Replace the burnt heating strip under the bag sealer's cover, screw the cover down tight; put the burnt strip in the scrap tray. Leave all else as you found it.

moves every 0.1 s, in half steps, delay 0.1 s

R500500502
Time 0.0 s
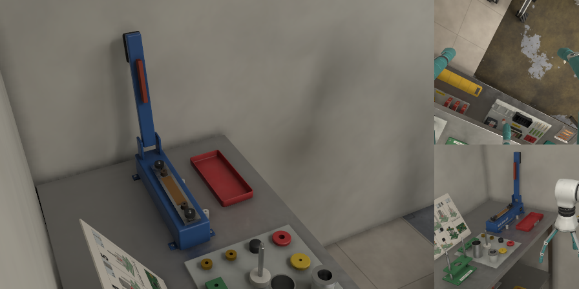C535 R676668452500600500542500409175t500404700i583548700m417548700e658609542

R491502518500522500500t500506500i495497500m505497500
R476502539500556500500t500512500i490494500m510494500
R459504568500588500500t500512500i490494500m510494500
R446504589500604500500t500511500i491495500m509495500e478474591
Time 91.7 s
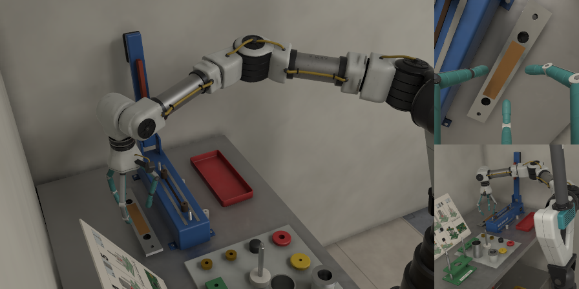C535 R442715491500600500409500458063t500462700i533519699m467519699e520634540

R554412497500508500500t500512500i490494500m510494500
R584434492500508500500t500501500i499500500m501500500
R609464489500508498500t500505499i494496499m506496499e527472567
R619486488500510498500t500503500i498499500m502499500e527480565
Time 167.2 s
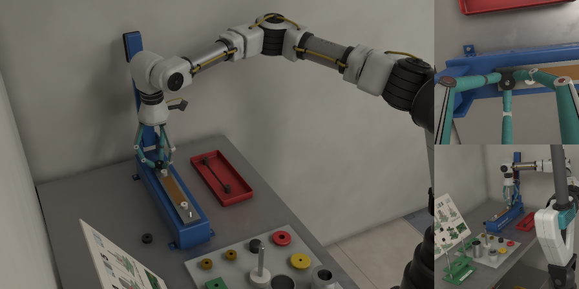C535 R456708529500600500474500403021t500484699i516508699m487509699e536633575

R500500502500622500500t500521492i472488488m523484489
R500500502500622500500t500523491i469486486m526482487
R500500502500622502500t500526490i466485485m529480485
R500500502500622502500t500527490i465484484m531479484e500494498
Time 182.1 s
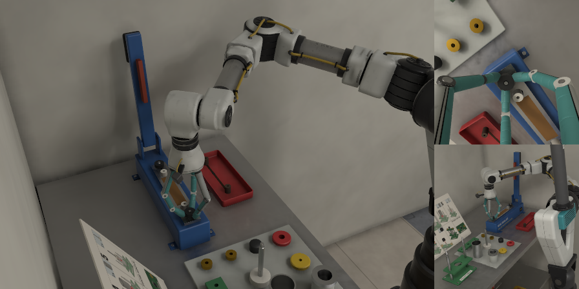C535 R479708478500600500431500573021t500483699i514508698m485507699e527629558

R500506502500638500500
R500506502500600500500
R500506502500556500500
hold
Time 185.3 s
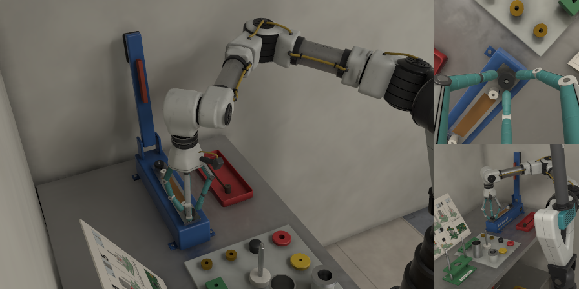C535 R479707478500600500422500437034t500476699i520512699m480511700e527631558

R500502504500362500500e496500492
R502502504500362500500
R502500504500362500500
R502502502500360500500
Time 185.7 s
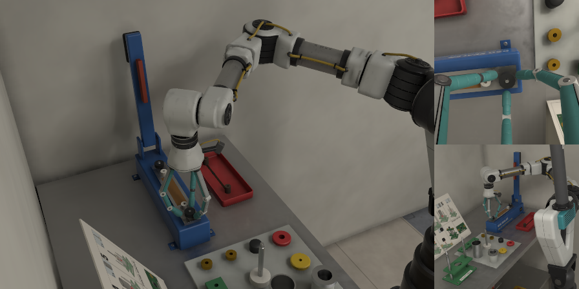C535 R479707478500600500489500401034t500476699i520512699m480511700e527631559

R500502502500360500500e496502492
R500502502500360500500
R502500502498362500500
R502502502498362500500
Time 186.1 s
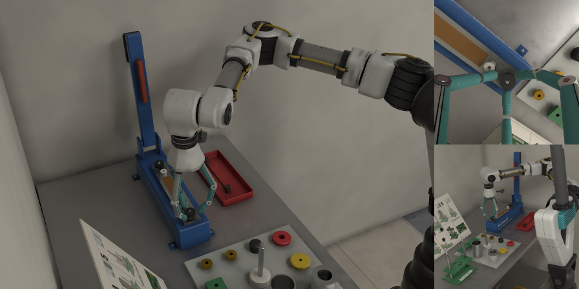C535 R479707478500600500564500423034t500476699i520512699m480511700e527632559

R500502502498362500500e496506494
R500504502500362502500
R500504502500360502500e496500492
R502506502500384502500
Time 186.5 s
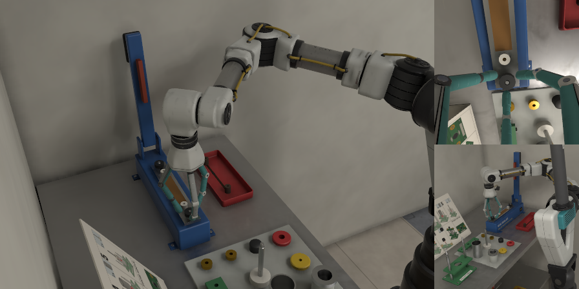C535 R479707478500600500600500490034t500476699i520512699m480511700e527634559

R502504504500426500500
hold
hold
R502502502
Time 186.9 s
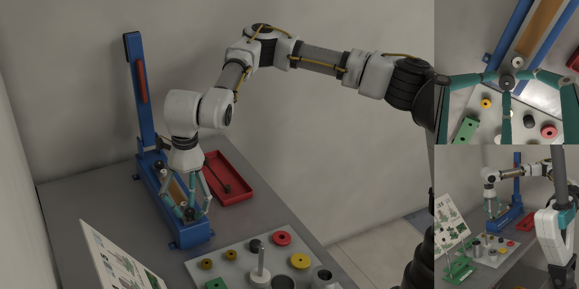C535 R479707478500600500592500540034t500476699i520512699m480511700e527634559

hold
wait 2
Rt500504500i497498500m504498500
hold
Rt500504500i497498500m504498500
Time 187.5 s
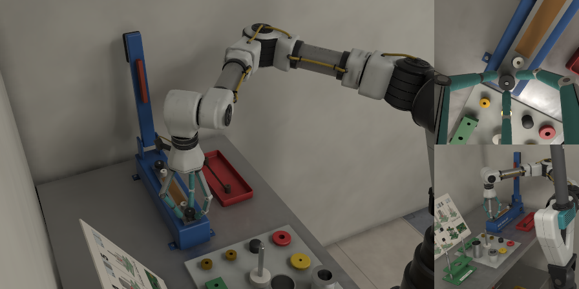C535 R479707478500600500591500541033t500477699i520512699m481511699e527634559

Rt500504500i497498500m504498500
Rt500504501i497498501m501500500
Rt500499500i497498500
Rt500503499i497498499m505497498
Rt500510496i489493495m514491495
Rt500512497i487492495m516491495
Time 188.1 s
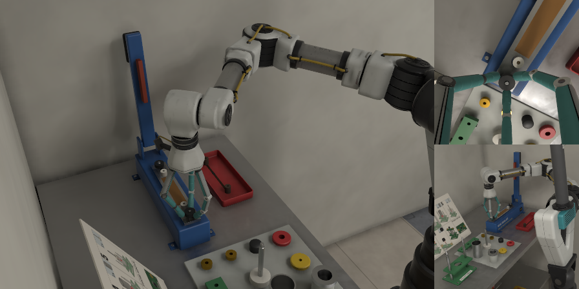C535 R479707478500600500591500541024t500482699i515509699m484509700e527634559

Rt500513496i485491494m517490494
R500500502500524500500t500513496i484491494m518490493
R500502504500566500500
R500502504500604500500e496496492
R502502504500626500500i483493494m517488493
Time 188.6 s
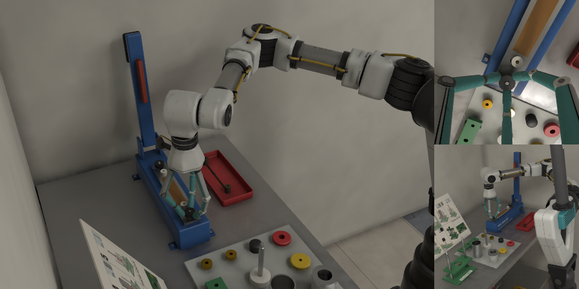C535 R479707478500600500596500529021t500484699i515507699m486510699e527634559

R502500502500634500500
R502502502500638500500e496492490
R502502502500640500500i482494494m516487493
R500502502500640500500
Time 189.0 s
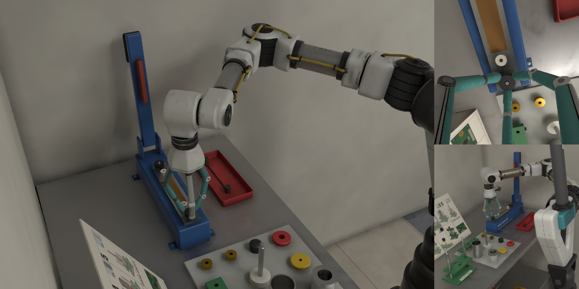C535 R479707478500600500591500458021t500484699i516507699m486510699e527634559

R500502502500638500500e496490490
R500502502500638500500i481495493
R500500502500638500500t500514495i478494492m518486492
R500500502500640500500t500516494i476493491m520484491
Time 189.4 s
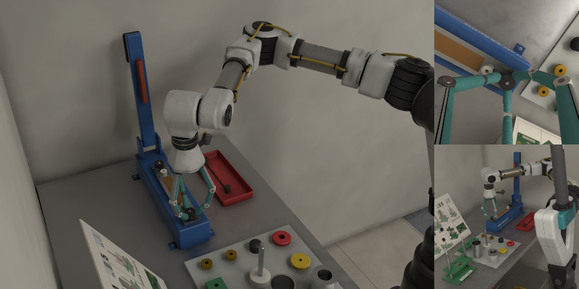C535 R480708478500600500534500406021t500483699i516507699m486510699e527632559

R500502502500640500500t500518494i474491490m523483490e496492490
R498502502500640500500
R498500502500638500500
R498502502500638500500i474492490e496492490
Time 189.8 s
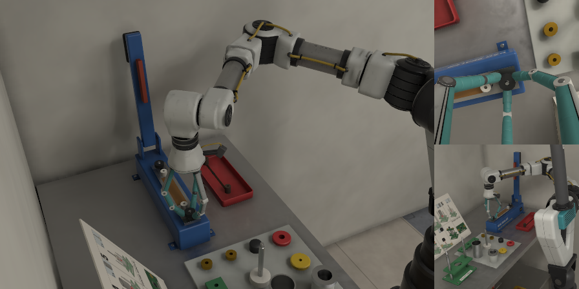C535 R480708478500600500457500410021t500484699i515507699m486509699e527632559

R498502502500638502500
R498502502500640502500
R498502504500640500500e498494494
R498502504498640500500
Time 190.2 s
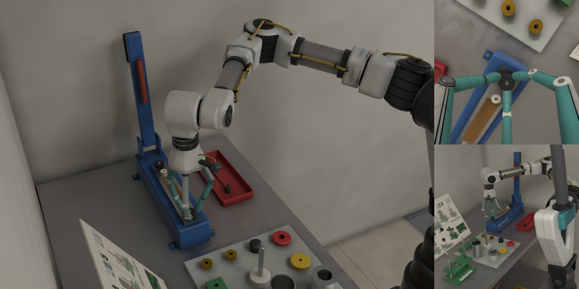C535 R480708478500600500406500467021t500484699i515507699m485509699e527631558

R498500504500640500500
R498502504500640500500e498488492
R498502504500638500500
R498502506500638500500
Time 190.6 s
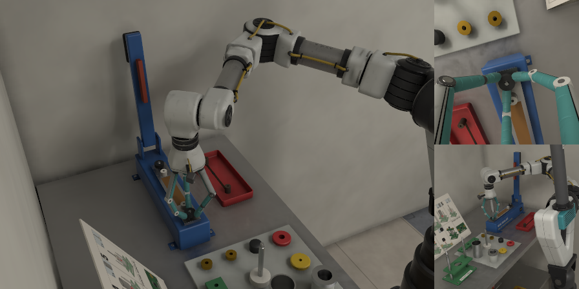C535 R480708478500600500410500544021t500484699i514508699m485509699e527630558

R500502506500638500500
R500502506500640500500i475493491m524484489e498488492
R500502504500616500500
R500502504500574500500
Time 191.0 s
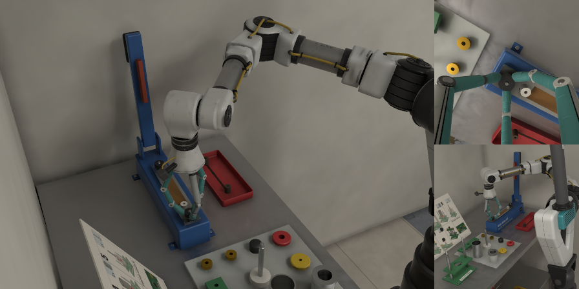C535 R479708478500600500467500594021t500484699i514508699m485509699e527629558

hold
R502502504500512500500t500511497i483496495m518488493
Rm518489493
Rm519489492
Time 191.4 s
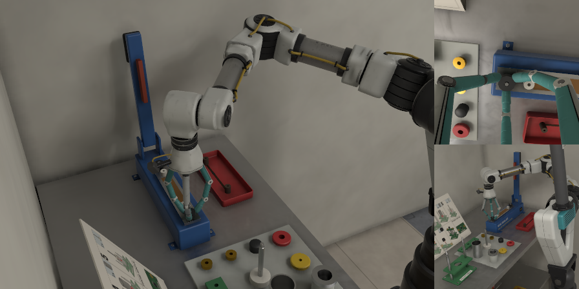C535 R479708478500600500499500600021t500484699i513509699m484509699e527628558

Rt500512496
Rt500509497i487497496m514492495
Rt500503499i496499499m505497499
Rt500499500i501500500m499500500
Rt500499500i501501500m499500500
R500502504t500499500i501501500m498501500
Rt500498500i501502500m498501500
Rt500497500i503502500m497502500
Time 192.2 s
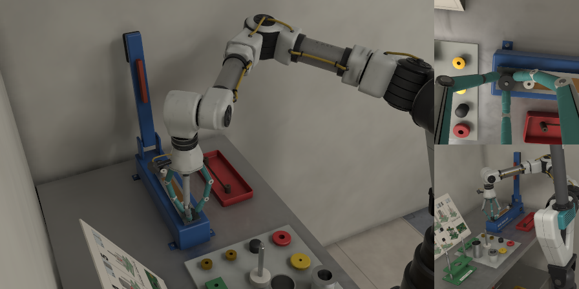C535 R479708478500600500499500600026t500481699i516510699m482510700e527628558

Rt500497500
hold
Ri502500500
R502500502500492500500
R502498502500456500500i501500500
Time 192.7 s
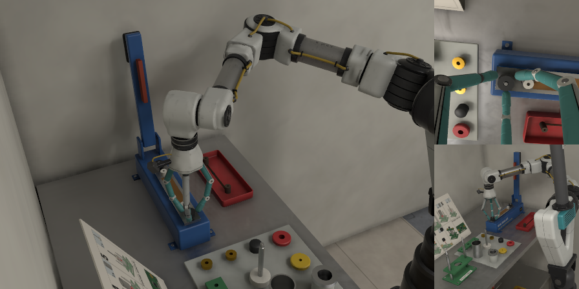C535 R479708478500600500499500600033t500477699i519511699m479511700e527628558

R502496502500414500500
R502496502500382502500
R500496502498368502500t500499500e496506494
R500498504498364500500
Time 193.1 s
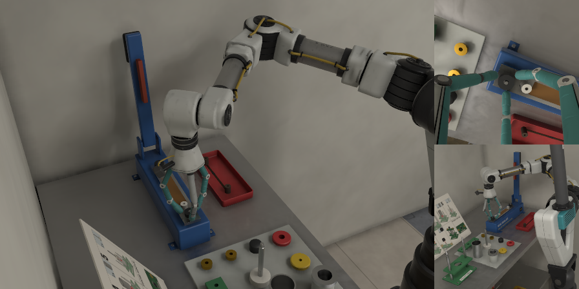C535 R479707478500600500462500593033t500477699i520511699m479511700e527629558

R500498502500362500500e496502492
R502502502500362500500
R502502502500360500500e496500492
R502502502500360500500
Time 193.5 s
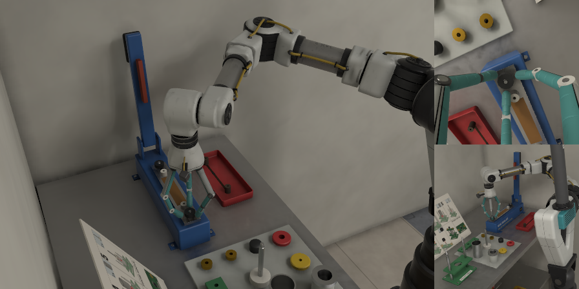C535 R479707478500600500408500540034t500476699i520511699m479511700e527630558

R500500504500362500500m500501500
R500502502500362500500
R500502502500362500500e498504496
R502502502500362500500
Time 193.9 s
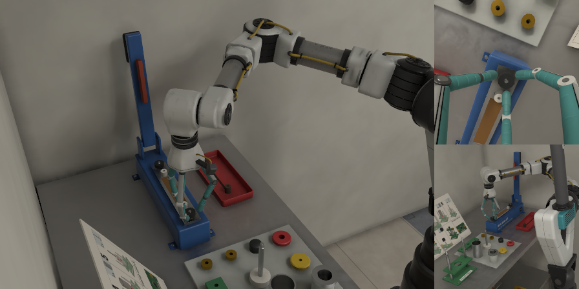C535 R479707478500600500407500463034t500476699i520511699m480512700e527631559

R502502502500362500500
R502502502500360500500e498504496
R500502504498360500500
R500500504498360500500
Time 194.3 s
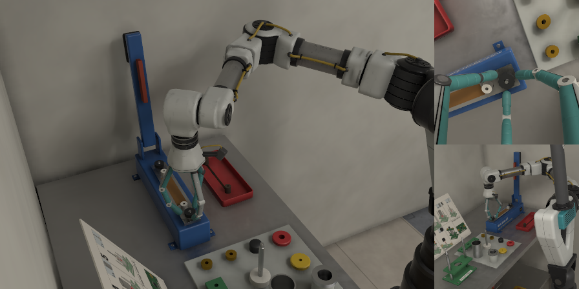C535 R479707478500600500461500408034t500476699i520511699m480512700e527632559

R502500504500362500500e496500492
R502502502500362502500
R502500502500362502500
R500502502500362500500
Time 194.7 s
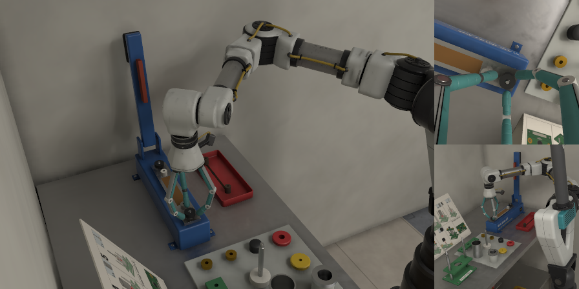C535 R479707478500600500538500408034t500477699i520511699m480512700e527632559

R500502502500360500500e496500492
R500502502500360500500
R502500502500360500500
R502504502500362500500
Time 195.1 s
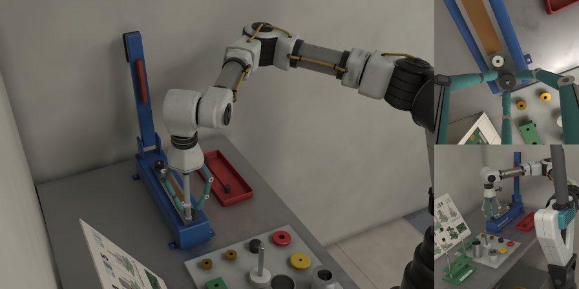C535 R479707478500600500593500462034t500476699i520511699m480512700e527633559

R502508502498370500500e496506494
R500508502498406500500
hold
R502502502500480502500
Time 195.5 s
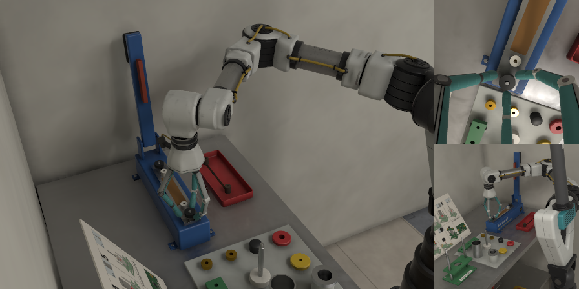C535 R479708478501600500594500533034t500476699i520511699m480512700e527634559

hold
hold
hold
Rt500504500i496498500m505497500
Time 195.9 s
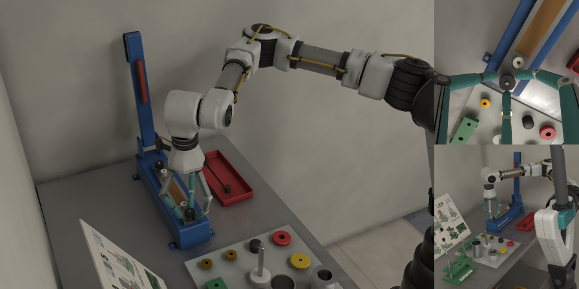C535 R479708478500600500591500541034t500476699i520511699m480512700e527634559

hold
Rt500504500i496498500
Rt500504500i496498500m500500499
Ri501500500
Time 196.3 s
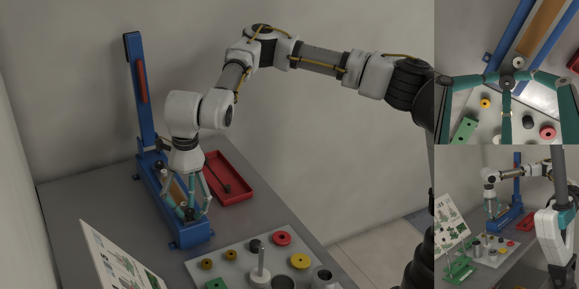C535 R479708478500600500591500541026t500481699i517510700m483510700e527634559

Rt500504501i501500500
Rt500502499i494497498m505497499
Rt500509497i485491495m514492496
Rt500509496i485491495
Rt500511496i484491494m515491494
R500500504500522500500t500512496i483490494m516490494
R500500504500564500500
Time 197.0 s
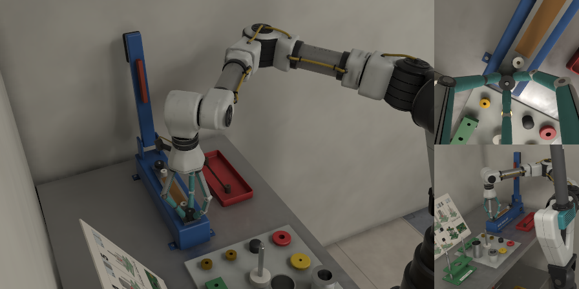C535 R479708478500600500591500541022t500484699i515509699m484509699e527634559

R500500504500604500500i484490494e498496494
R500500502500628500500
R500500502500636500500
R500502502500638500500e496492490
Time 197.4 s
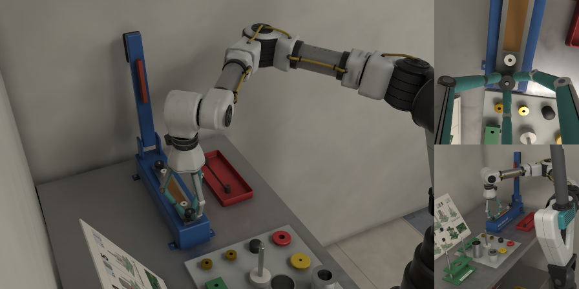C535 R479708478500600500600500495022t500484699i515509699m485510699e527634559

R500502502498638500500
R500502502498638500500t500513495i481489492m516487493
R500502502500640500500t500515494i478488491m518485492e498494494
R500502502500640500500t500518494i475487490m520484491
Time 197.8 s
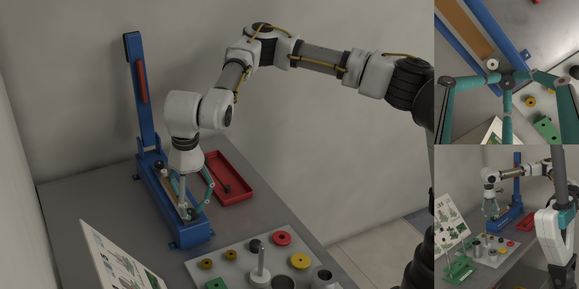C535 R479708478500600500568500426022t500484699i516508699m486510699e527633559

R500500502500640500500m520484491
R500500502500638500500m519484491e496490490
R500500504500638500500t500518494
R500500502500638500500
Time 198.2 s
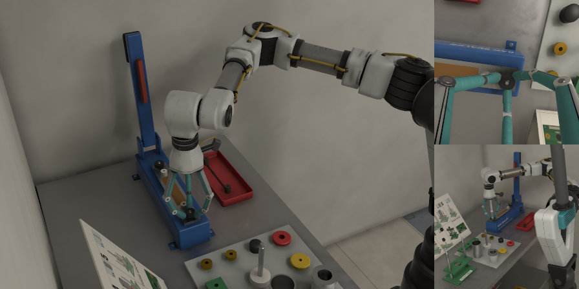C535 R479708478500600500495500400021t500484698i516508699m486509699e527633559

R500500502500640500500e496492490
R500502502500640500500
R500502502500640500500
R500502504500638500500e498494494
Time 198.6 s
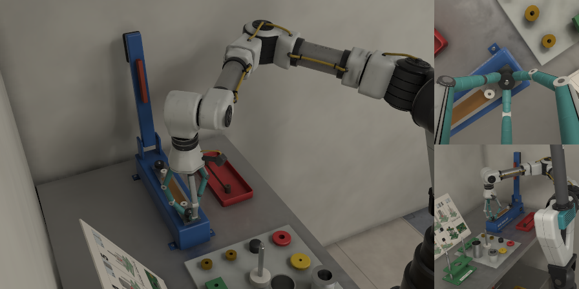C535 R480708478500600500426500433021t500483699i515508699m485508699e527631558

R500502504500638500500t500518494i478487490m519484491
R500502504500638500500
R500502504500640500500e498488492
R500502504500640500500t500512496i485491494m512489494
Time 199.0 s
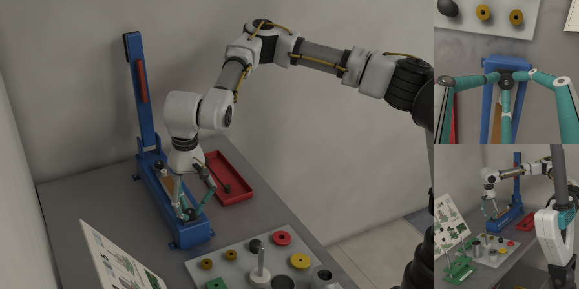C535 R479708478500600500400500505021t500483699i515508699m485508699e527631558

R500500504500640500500i486491495m513489495
R502502502500638500500t500514496
R502502502500638500500e498494494
R502502502500638500500
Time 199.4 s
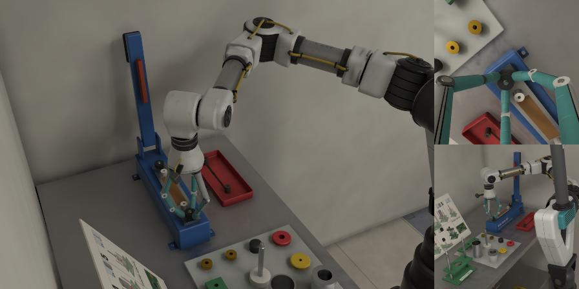C535 R479708478500600500434500575022t500482699i515507699m484507699e527630558

R500502502500616500500
R500502502500574500500
hold
hold
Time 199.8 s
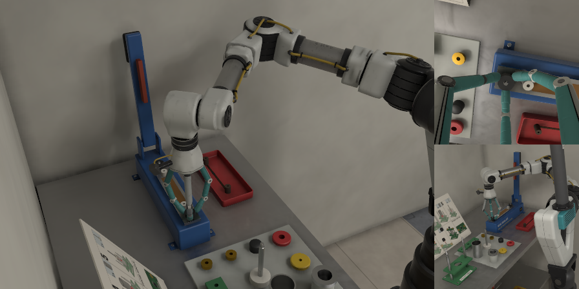C535 R479708478500600500494500600022t500483699i515508699m484508699e527629558

Ri487489495m514488494
Ri486488494m515488493
Rt500510497i490492496m511491496
Rt500503499i496498499m504497499
Rt500499500i500501500m499500500
Rt500499500i501501500m499501500
Rt500498500i502501500m499501500
Rt500498500i502501500m498501500
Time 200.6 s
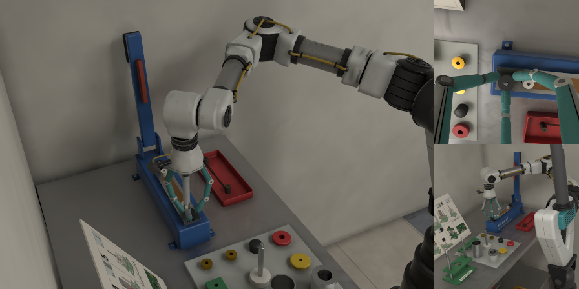C535 R479708478500600500499500600026t500481699i516509699m482509699e527629558

Rt500497500i502501500m498501500
Rt500499500
R502500502500494500500t500499500i502501500m499501500
R502498502500456500500t500499500i502501500e498496494
R502494502500414500500i502501500m500501500
R502494502500382500500t500499501i501501500m500501500e498496494
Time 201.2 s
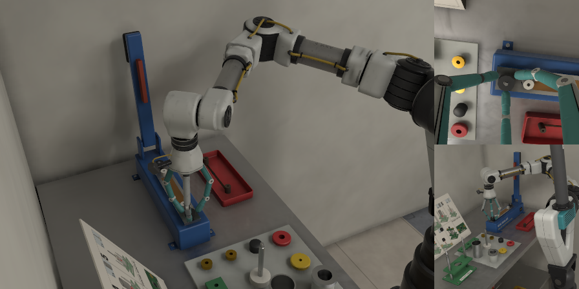C535 R479708478500600500493500600032t500478699i519511699m480510699e527629558

R502494504498368500500
R500498504498364500500
R500500504498362500500e496506494
R500502504500362502500
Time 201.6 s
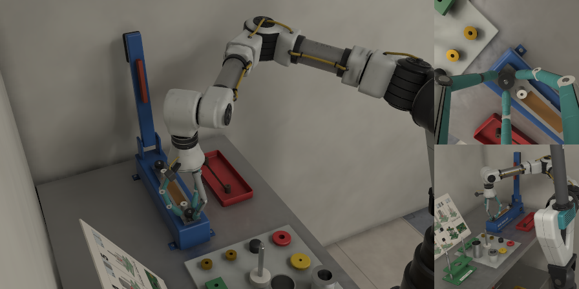C535 R479707478500600500430500572034t500477700i520512700m480511700e527629558

R502502502500360502500
R502500502500360500500e496502492
R502500502500362500500m500501500
R500502502500362500500
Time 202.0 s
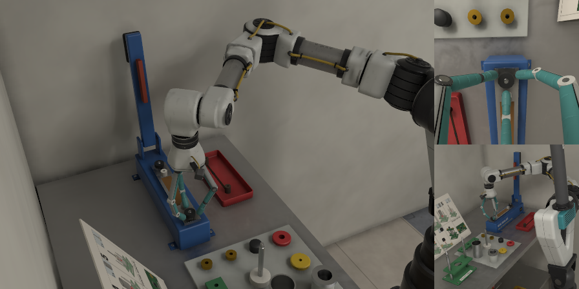C535 R479707478500600500400500501034t500477700i520512700m480511699e527631559

R502502502500362500500e494504490
R502502502500360500500
R500500502500360500500
R502500502500362500500e496502492
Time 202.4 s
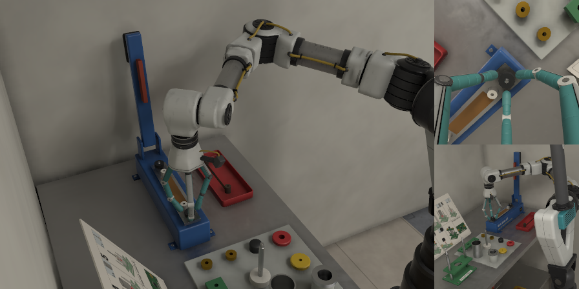C535 R479707478500600500429500430034t500477700i520512700m480512699e527631559

R500502504500362500500
R500502504500362500500
R500502502500360500500e496502492
R500502502500360500500
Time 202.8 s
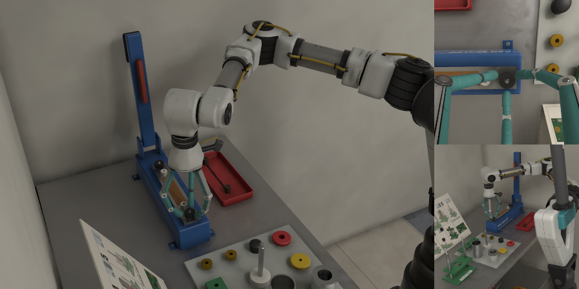C535 R479707478500600500499500400034t500477700i520512700m480512699e527632559

R502500502498362500500
R502502502498362500500t500499500e496506494
R502502502498362500500
R502502502500362502500e498502496
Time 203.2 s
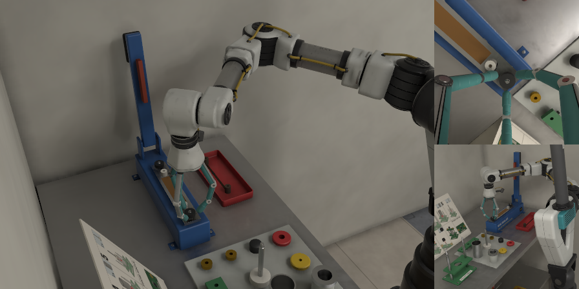C535 R479707478500600500571500429034t500477700i520512700m480512699e527633559

R502502502500362502500
R502504504500360502500
R502508504500368500500e496502492
R500508502500404500500e496502492
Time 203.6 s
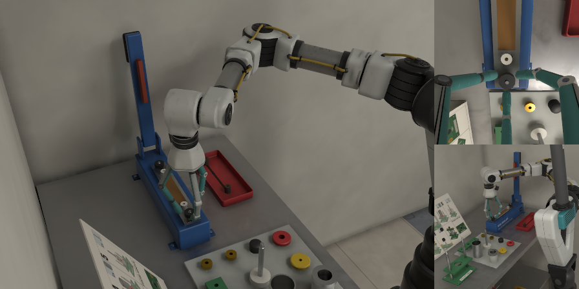C535 R479707478500600500600500500034t500476700i520512700m480512699e527634559

R500506502
hold
hold
hold
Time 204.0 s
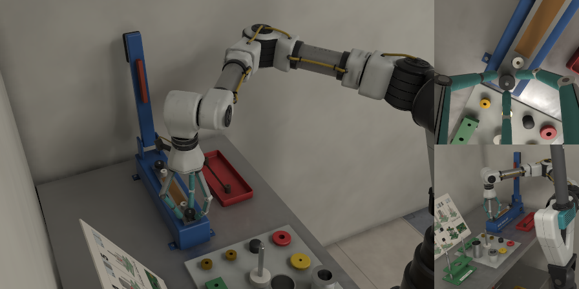C535 R479708478500600500591500541034t500476700i520512700m480512699e527634559

hold
Rt500506500i496498500m504498500
hold
Rt500506500i496498500m504498500
Rt500506500i496498500m504497500
